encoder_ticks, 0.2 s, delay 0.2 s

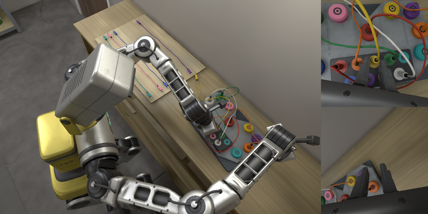R joints 119 40 -113 64 104 -66 34, 643 -301 167, 51 7 -86, -15 -97 -17, 23. L joints 111 -6 -108 79 -96 67 -101, 510 -119 59, 52 -9 -85, -17 -99 0, 19. Torso joints 243. Base. Camera 157 -435 928, 17 48 -86, 94 -35 -1
3405,2502,758,2777,3232,1295,2430,23,3316,1979,822,2941,953,2805,897,19,243,0,0,2048

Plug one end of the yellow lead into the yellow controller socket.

3405,2502,758,2777,3232,1295,2430,23,3330,1975,847,2891,985,2828,841,19,243,0,0,2048
